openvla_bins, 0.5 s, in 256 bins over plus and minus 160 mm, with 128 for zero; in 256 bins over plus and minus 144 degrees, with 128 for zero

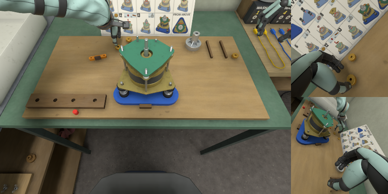R 302 -150 331, 0 48 87, -81 -51 28, 33, tips 12 17 104, 20 62 105, 5 62 105. L -115 -231 558, 1 49 87, -3 87 -49, 33, tips 13 -17 104, 20 -62 105, 6 -62 105. Base. Head 0 46. Camera 1240, 0 -49 -87

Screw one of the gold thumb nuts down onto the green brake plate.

128 128 128 128 128 128 104 128 128 128 128 128 128 128 128 128 128 132 135 128 128 127 104 128 128 128 128 128 128 128 128 128 128 128 128 128 128
